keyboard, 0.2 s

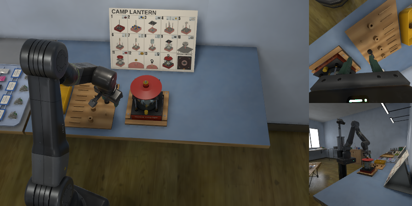R -221 1170 903, -6 96 28, -84 -20 51, 52. Camera 2067, -2 80 60, 100 3 0

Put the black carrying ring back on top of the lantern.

> a18 f5 w38 k8 q13 l4
